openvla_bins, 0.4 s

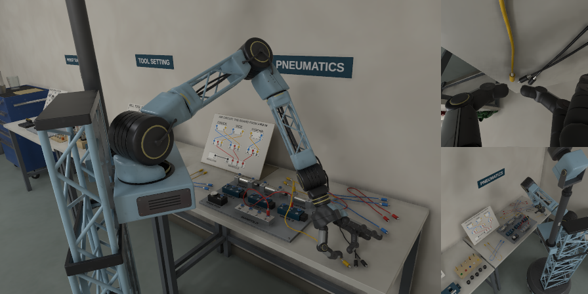R 417 358 1093, 36 91 -19, 91 -30 28, 21, tips 0 -23 158, 30 125 157, 0 21 160, -30 125 157. Camera 795, -6 -93 -37

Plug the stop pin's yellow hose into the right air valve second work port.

129 145 134 128 128 128 35 128 128 128 128 128 128 128 128 128 128 128 128
